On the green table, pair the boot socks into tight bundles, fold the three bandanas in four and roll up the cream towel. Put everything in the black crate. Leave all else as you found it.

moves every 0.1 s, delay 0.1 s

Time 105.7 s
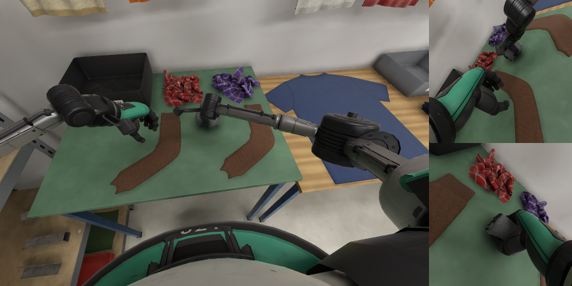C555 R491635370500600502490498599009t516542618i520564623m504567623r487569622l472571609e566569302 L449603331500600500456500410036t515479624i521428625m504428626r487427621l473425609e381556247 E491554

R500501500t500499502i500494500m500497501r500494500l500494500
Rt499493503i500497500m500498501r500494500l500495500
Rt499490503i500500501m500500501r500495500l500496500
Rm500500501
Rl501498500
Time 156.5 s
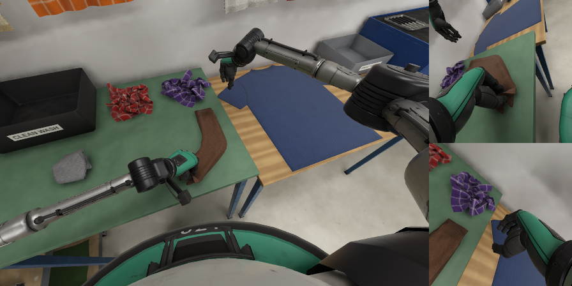C555 R512606397501600500465500594034t515522624i521572625m504571625r488572621l473574609e576548310 L481634311503600506441507420002t514466625i520449626m504449626r488453622l472451610e392575245 E491554

R504497500 L504481508497498502500
R505497500 L506478511496497502500
R507496500 L507478513496496502500
R510496501 L509479515497494502500
R512495501 L509481516498494502500
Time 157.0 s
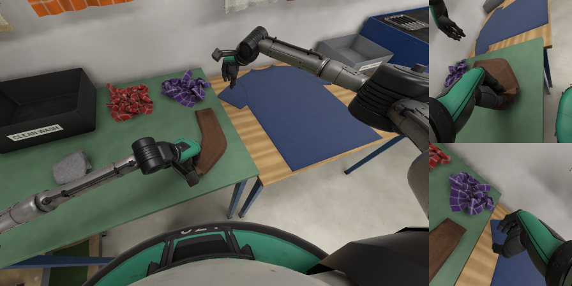C555 R514604397500600500465500594034t515522624i521572625m504571625r488572621l473574609e578548309 L484624316500600500445500416002t514466626i520449626m504449626r488453622l472451610e395575252 E491554

R515495501 L510482517498494501500
R517495500 L510483518498493501500
R518495500 L510485519499492501500
R518495501 L510487520499492501500
R518495501 L510489522499491501500
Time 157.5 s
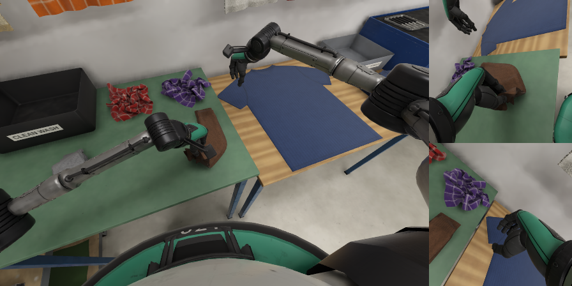C555 R522602397500600500465500594034t515522624i521572625m504571625r488572621l473574609e583547307 L489616325498600496456496410002t513466625i520450626m504449626r488453622l472451610e404577262 E491554

R517495501 L510492523499491501500
R515496501499499500500 L509495524499490501500
R514496501 L509497525499489501500
R513496501500499500500 L508497525499489500500
R512496501500498500500 L508498525499489500500e521496517
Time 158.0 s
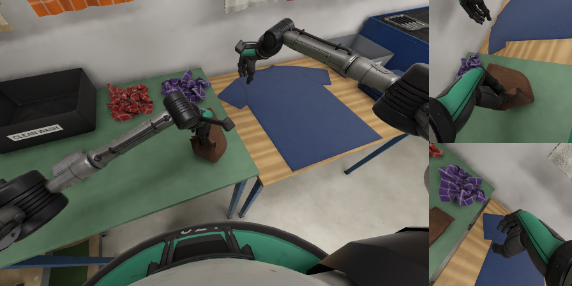C555 R530600398500600500464500593034t515522624i521572625m504571625r488572621l473574609e587546306 L493613337498600493472493404001t513466625i520450626m504449626r488453622l472451610e415577271 E491554

R512496501 L507498525499488500500
R511496502500498501500 L506498526499488500500
R511497501500498500500 L505498526499488500500
R511499501500498500500 L504499526499488501500i500510496
R510499500500498500500 L503501526499488501500
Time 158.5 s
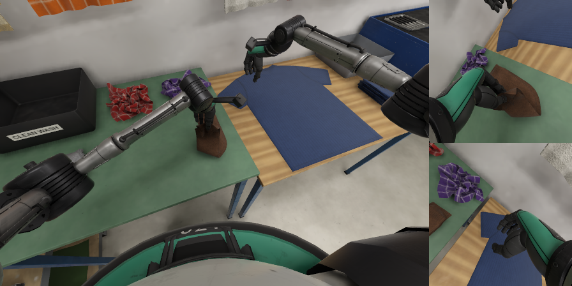C555 R536598398500600500461500592034t515522624i521572625m504571625r488572621l473574609e590546304 L497613350499599490492490401001t513466625i520450626m504449626r488453622l472451610e426575279 E491554

R509499500500498500500 L502503525498488500500
R508499500500498500500 L500507524498489500500
R508500499500498500500 L500510524498489500500
R508500499 L499512523499489500500
R507500499500499500500 L500513522499490499500
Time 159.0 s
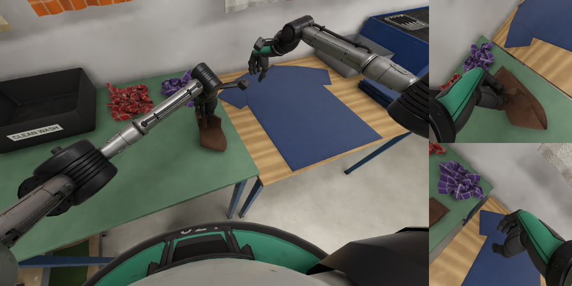C555 R541598398500600500458500591034t515522624i521572625m504571625r488572621l473574609e592546303 L497616363501599486512486402001t513466625i521450626m504449627r488453622l472451610e437571284 E491554

R506499498e504496498 L499515521499491499500e517487509
R506500498500499500500 L498516520499492500500e516483511
R505499498 L497518518500493500500e516483510
R504501498 L497520516500494500500e518486507
R503499498 L497518513500495499500e518488507
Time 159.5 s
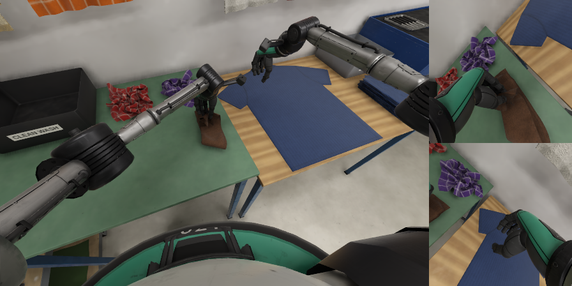C555 R543598398500600500457500590034t515522624i521572625m504571625r488572621l473574609e594545302 L496625373504599484526483405001t512466625i521450626m504449627r488453622l472451610e447565289 E491554

L497517510500496500500e517489505
R501499499 L498513507500497500500e514491503
L498509505e511494501
hold
hold
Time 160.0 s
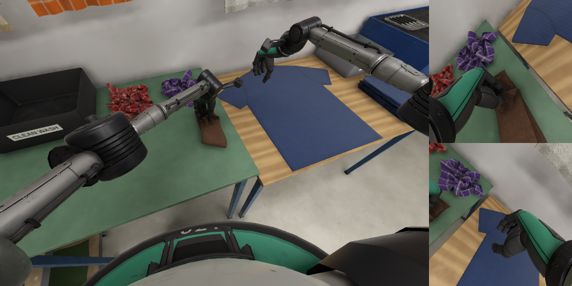C555 R544598397500600500457500590034t515522624i521572625m504571625r488572621l473574609e595545301 L495632377505598483531482407001t512466625i521450626m504449627r488453622l472451610e455559291 E491554

hold
L500501500
hold
hold
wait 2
L499499500500499499500t504482494i499507497m500505497r500498500l500498500
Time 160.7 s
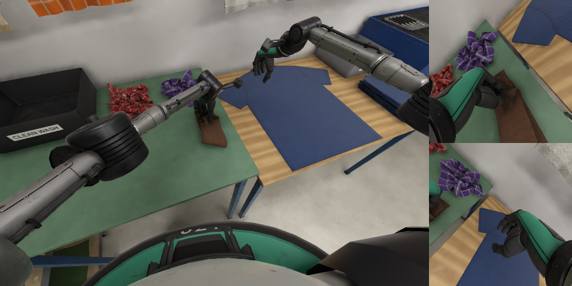C555 R544598397500600500457500590034t515522624i521572625m504571625r488572621l473574609e595545301 L495632377505598483531482406001t512466625i521450626m504449627r488453622l472451610e456559291 E491554

L499499501t503494497i500496500m500494499r499489501l497490501
L499499502t503508499i500484501m500483499r499477502l498481501e500496501
L500498502t502514499i499480500m501485499r500475501l500481500e500494503
L500498502t501517500i499481499m501485499r501485499e500495501
L499498502t500509500i500491499m500492500r501495498l501493499e501496501
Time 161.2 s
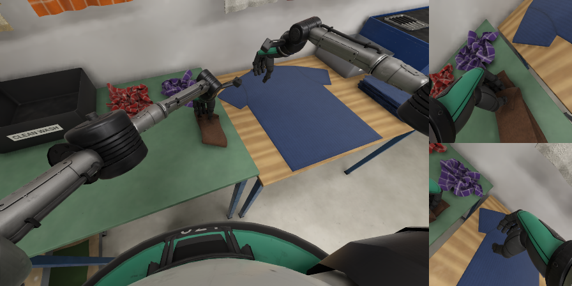C555 R544598397500600500457500590034t515522624i521572625m504571625r488572621l473574609e595545301 L495631377506598483531482407020t515471624i521436626m504435626r487432624l470434611e456558292 E491554

L499498501t500502500m500496500l501495499e500496501
L499498501e500496501
L500498502e501497500
L500498502e502498500
L499498502e501498500
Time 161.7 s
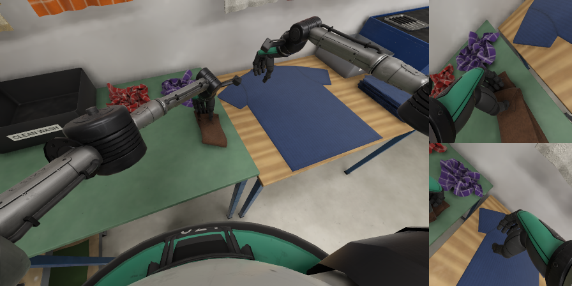C555 R544598397500600500457500590034t515522624i521572625m504571625r488572621l473574609e595545301 L495631378506598483531482407036t515479624i521427625m504428625r488427622l472426609e456556292 E491554

L499498501e500498500
Le501499499
L500499500
hold
hold
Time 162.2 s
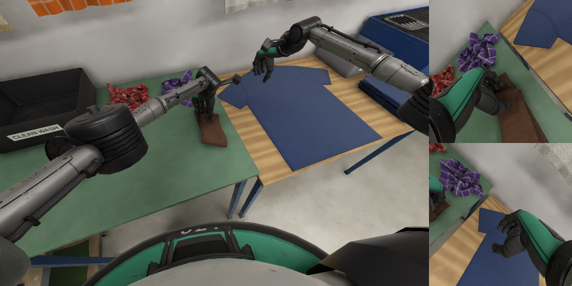C555 R544598397500600500457500590034t515522624i521572625m504571625r488572621l473574609e595545301 L495630379506598483531482407036t515479624i521427625m504428625r488427622l472426609e457556292 E491554

L500493500502501500500t500497500i500502500m500503500r500503500l500503500
L500486499503502501500i500501500m500501500
L500479495506503502500t501492499i500504499m500502499e468497504
L502476490508505503500t500500501i499500500m500501500
L504479480509507503500t500496500i500503500m500502500
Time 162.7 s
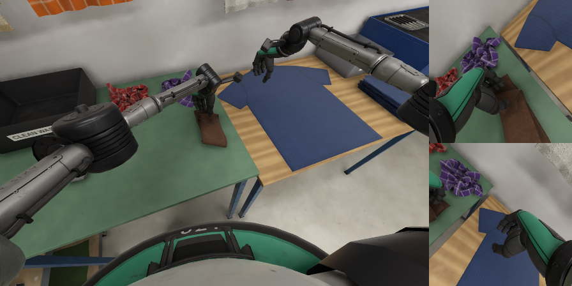C555 R544598397500600500457500590034t515522624i521572625m504571625r488572621l473574609e595545301 L495625379504599488529487405031t515475624i521429625m504429625r488430622l472428609e450556293 E491554

R500500499 L507486470510509503500t499502501i500500501m500501501
L508492463510510502500i500501500
L509495462509511501500
L509497462509511501500e472503493
L509501462509511501500
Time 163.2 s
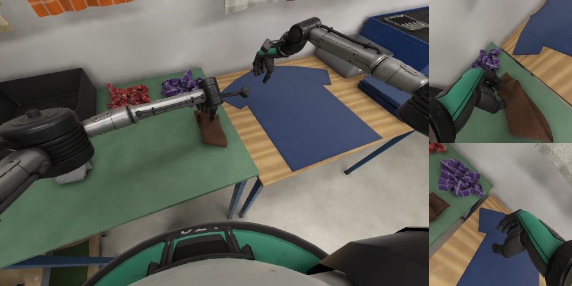C555 R544598397500600500457500590034t515522624i521572625m504571625r488572621l473574609e595545301 L498618365500600505515505401029t515475625i521431625m504431626r488430622l472428609e430558291 E491554

L509505463510512501500
L509509465510512500500
L509513469509511500500
L507514474507510500500e491507492
L505512481505508500500
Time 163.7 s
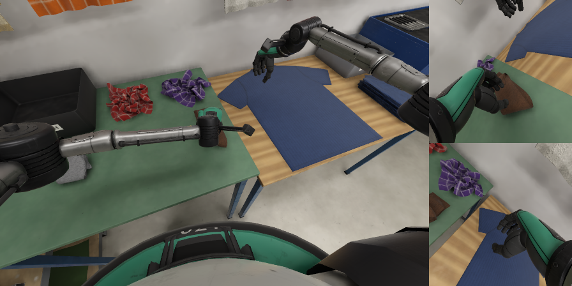C555 R544598397500600500457500590034t515522624i521572625m504571625r488572621l473574609e595545301 L502621348501597523495523403029t515475625i521431625m504431626r488430622l472428609e420561286 E491554

L504508487504505499500
L502505493502503499500
hold
hold
hold
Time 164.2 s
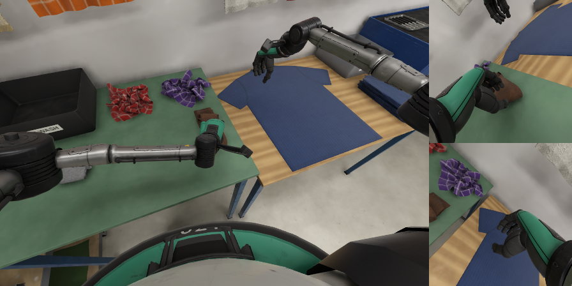C555 R544598397500600500457500590034t515522624i521572625m504571625r488572621l473574609e595545301 L504625342504596528487529405029t515475625i521431625m504431626r488430622l472428609e418563284 E491554

L500503500
L500506500
L500511499
L501513499500499501500
L501514498
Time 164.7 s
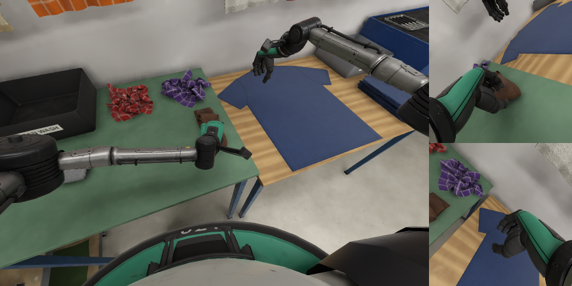C555 R544598397500600500457500590034t515522624i521572625m504571625r488572621l473574609e595545301 L504628342504596528487528405029t515475625i521431625m504431626r488430622l472428609e418564284 E491554

L500513499
L500510500
L500507500
L501503499
L500501499e500498502
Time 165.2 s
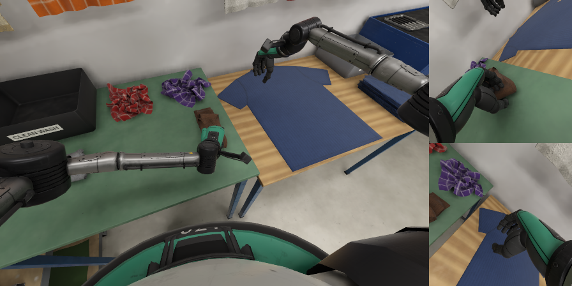C555 R544598397500600500457500590034t515522624i521572625m504571625r488572621l473574609e595545301 L504633342503596528487528405029t515475625i521431625m504431626r488430622l472428609e420567282 E491554

hold
hold
hold
L500500501t500495499i500503500m500505499r500504500l500504500
L500500501501501499500t500493499i500504500m500506499r500505500l500505500
L501500501502501499500t500494500m500506500r500505500l500505500
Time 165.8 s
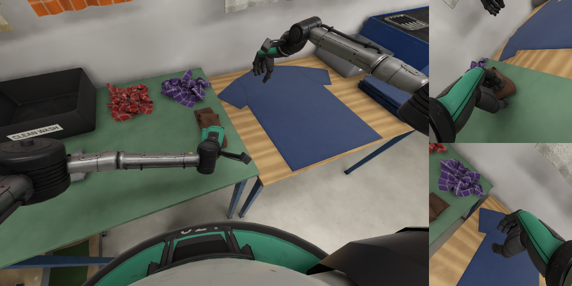C555 R544598397500600500457500590034t515522624i521572625m504571625r488572621l473574609e595545301 L505633342503596528487528405025t515473624i521432625m504433625r488432622l472430609e421567283 E491554

L500501501503500500500t500496500i500504500m500505500r500505500l500505500
L500501501503500500500t500497500i500504500m500505500r500505500l500505500
L500501501505500499500t500496500i500504500m500505500r500505500l500505500
L500501501508500499500t500496500i500504500m500505500r500505500l500505500
L500501500511500499500t500496500i500504500r500504500
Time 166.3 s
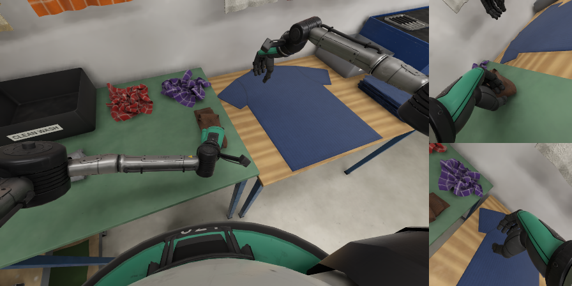C555 R544598397500600500457500590034t515522624i521572625m504571625r488572621l473574609e595545301 L505634342505594534487535407011t515466624i521438625m504441626r488440622l472438609e420568282 E491554

L500501500514500498500i500505500
L499502499516500497500t500499500i500501500r500503500l501503500
L499502499518500497500t501493498i500503499m500503499r500505500l501505500e504511493
L500502498517500498500t501488496i500505498m500504498
L501501498511500499500t501486495i500507498m500505498l500503500
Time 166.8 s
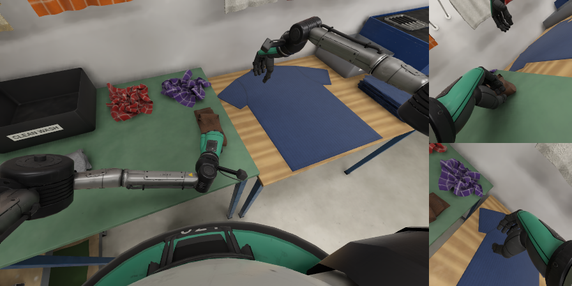C555 R544598397500600500457500590034t515522624i521572625m504571625r488572621l473574609e595545301 L505634343508581558489558419003t515461624i521443625m504444625r488446622l473444609e421573279 E491554

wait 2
Lr500501500
hold
Lt501491497i499504498l500501500
Lt501492498
L500498501499499500500t501493498m500503499
L500495502497498500500i500504499
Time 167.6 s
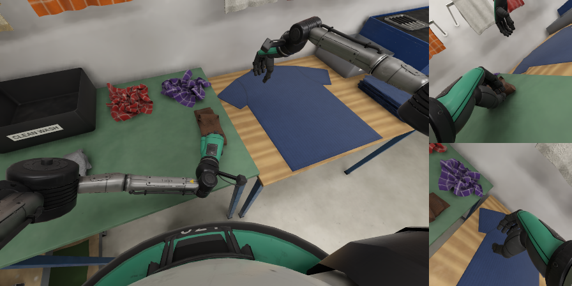C555 R544598397500600500457500590034t515522624i521572625m504571625r488572621l473574609e595545301 L505634343508578562489563423000t515459623i521443625m504445625r488449622l472447609e422574278 E491554

L500490503494497500500
L499487505491495501500t501494498
L498484507488493501500t501495498i500503499r500501500
L499484508485491501500t501497499e505489510
L499485509483490500500t500498499i500502499
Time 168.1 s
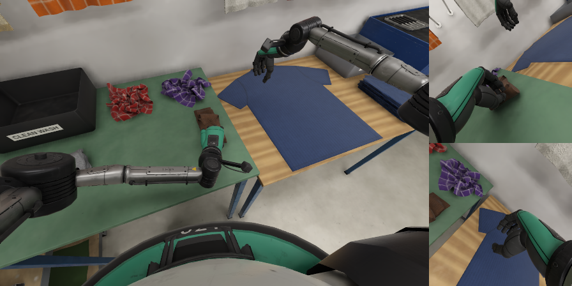C555 R544598397500600500457500590034t515522624i521572625m504571625r488572621l473574609e595545301 L504629345503586551496551414000t515459623i521443625m504445625r488449622l472447609e422572279 E491554

L499486511483490500500m500502500
L498489511483489499500i500501500
L498490512484489499500t501495499i500502500
L497493512484489498500m500502499
L496496512484489498500t501496499
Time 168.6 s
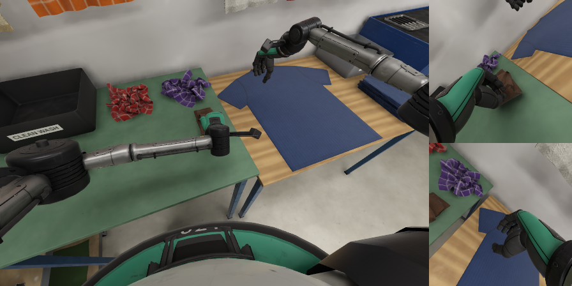C555 R544598397500600500457500590034t515522624i521572625m504571625r488572621l473574609e595545301 L503624350497597524513524404000t515460624i521443625m504446626r488450622l472447609e427569284 E491554

L496499512484489497500t500497499l500501500e514494508
L496500512484490496500t500498500r500501500e514493508
L495501513484490495500t500499500i500501500
L494502514484489495500t500499500
L494505513485489494500l500501500
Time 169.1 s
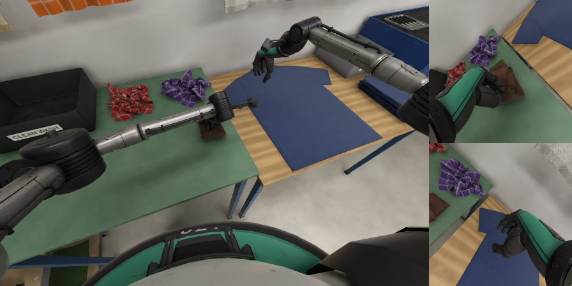C555 R544598397500600500457500590034t515522624i521572625m504571625r488572621l473574609e595545301 L501624355502600495532495405000t515460624i521443625m504447625r488450622l472448609e434566288 E491554

L494507513486489494500
L495510511487490494500t500499500
L496511509489492495500m500501500
L496510506492494496500
L497508504495495497500r500501500e507495503
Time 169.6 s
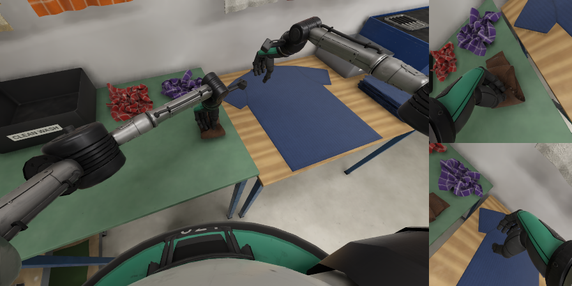C555 R544598397500600500457500590034t515522624i521572625m504571625r488572621l473574609e595545301 L499628360514595473545470416000t515461625i521443626m504447625r488450622l472449609e443564289 E491554

L498505502e504495503
hold
L500500500500500500500
hold
L500500500
hold
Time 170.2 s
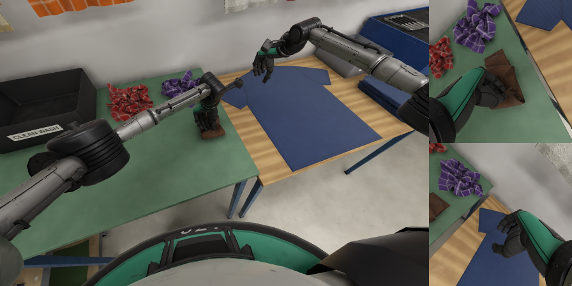C555 R544598397500600500457500590034t515522624i521572625m504571625r488572621l473574609e595545301 L499630361517594471547466419000t515461625i521444626m504447625r488451622l472449609e446563290 E491554

L499499501t500503500i500497500m500496500r499494501l499495501
Lt500512500i500490500m500487500r499486501l499485501e498496502
L500498500t500517500i500485500m501487500r500481501l499482500
L499498500t500516500m500485500r500481500l501483499
Li500493500m500491500r501489499e498494503
L499498501t500503500r500495499l501494500
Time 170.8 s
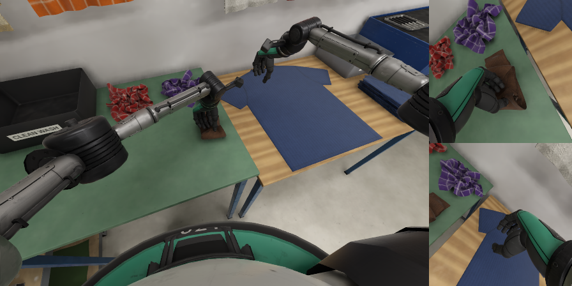C555 R544598397500600500457500590034t515522624i521572625m504571625r488572621l473574609e595545301 L498630361517594471547466419029t515476625i521430625m504433625r487433623l471431610e445562291 E491554

L500498501
L500498500l500499500e499495503
L500498500
L499497501
hold
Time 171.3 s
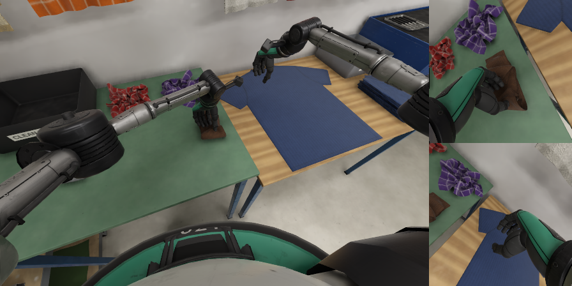C555 R544598397500600500457500590034t515522624i521572625m504571625r488572621l473574609e595545301 L498629361517594471548466419036t515479625i521428625m504428625r487428622l472425609e444559292 E491554

L500498500
L500499500
hold
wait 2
L500496499502501501500
L500491499505502503500
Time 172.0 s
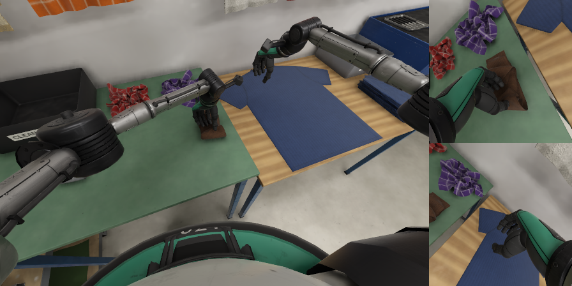C555 R544598397500600500457500590034t515522624i521572625m504571625r488572621l473574609e595545301 L498628361517594471547466419036t515479625i521428625m504428625r487428622l472425609e444558292 E491554

L500487498508503504500
L500485497511504505500
L501487496512504506500
L501489496513504507500
L502493494513504507500
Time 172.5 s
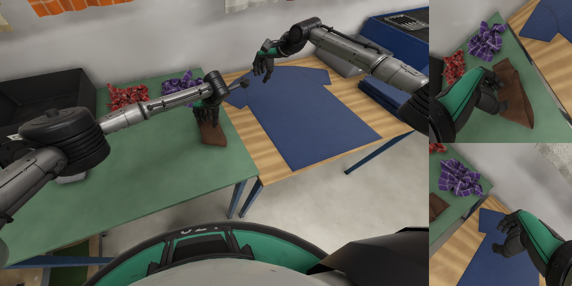C555 R544598397500600500457500590034t515522624i521572625m504571625r488572621l473574609e595545301 L498622361507599486544484412036t515479625i521428625m504428625r487428622l472425609e439558292 E491554

L503495492514505507500
L504497490514505506500e492498500
L504497488514504506500
L504498488513503505500
L504499489511503505500
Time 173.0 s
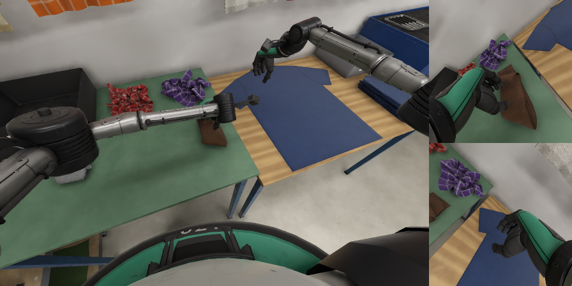C555 R544598397500600500457500590034t515522624i521572625m504571625r488572621l473574609e595545301 L499620357496599511538512408036t515479625i521428625m504428625r487428622l472425609e434557292 E491554

L504500491508503504500
L503500493506502502500
L502500496503501501500
hold
hold
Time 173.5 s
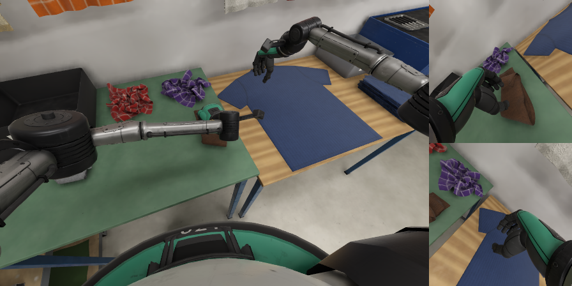C555 R544598397500600500457500590034t515522624i521572625m504571625r488572621l473574609e595545301 L501620354492597523534524409036t515479625i521428625m504428625r487428622l472425609e434558291 E491554

hold
L500500498500502500500
L501501495500505500500
L502502493500509500500
L504503491500512500500
L504505489500514500500
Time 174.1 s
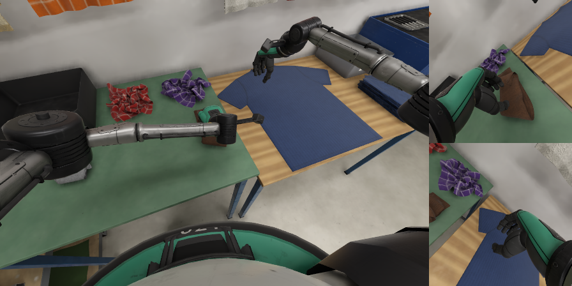C555 R544598397500600500457500590034t515522624i521572625m504571625r488572621l473574609e595545301 L501620352494597523526524406036t515479625i521428625m504428625r487428622l472425609e432558291 E491554

L505507488500515500500e486496498
L504510489500516500500
L505512490500516500500
L503516490500514500500
L503518491500512500500
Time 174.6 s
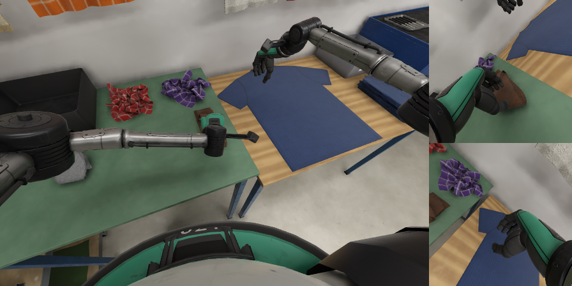C555 R544598397500600500457500590034t515522624i521572625m504571625r488572621l473574609e595545301 L504625347500597524500524403036t515479625i521428625m504428625r487428622l472425609e425557290 E491554

L502517494500509500500
L501515496500506500500
L500512498500503500500
L500508499500502500500e500500500
L500504500
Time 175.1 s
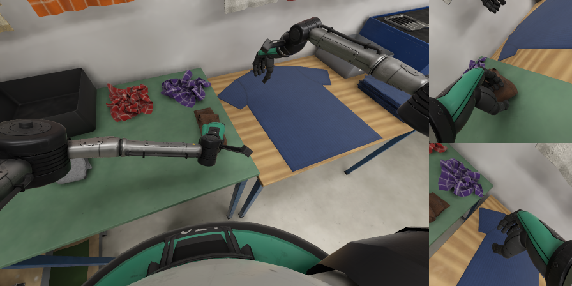C555 R544598397500600500457500590034t515522624i521572625m504571625r488572621l473574609e595545301 L505633344502597524488524404036t515479625i521428625m504428625r487428622l472425609e423560288 E491554

hold
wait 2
L501500500500500499500t500494500i500505500m500505500r500506500l500505500
hold
L501500501501500499500t500494500i500505500m500505500r500506500l500505500
L500500502t500494500i500506500m500505500r500506500l500505500
